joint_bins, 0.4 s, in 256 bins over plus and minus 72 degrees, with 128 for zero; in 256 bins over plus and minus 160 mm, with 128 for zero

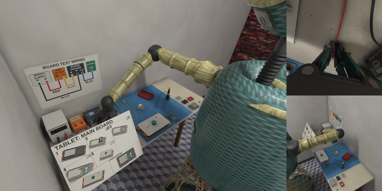R joints 91 41 61 103 84 67 -1, 695 -194 20, -4 -7 -100, 90 -43 -1, 11. Torso joints 760. Base. Camera 327 486 853, 18 -79 -59, -97 -25 4

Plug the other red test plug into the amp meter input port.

130 129 129 130 128 128 130 0 128 128 128 128
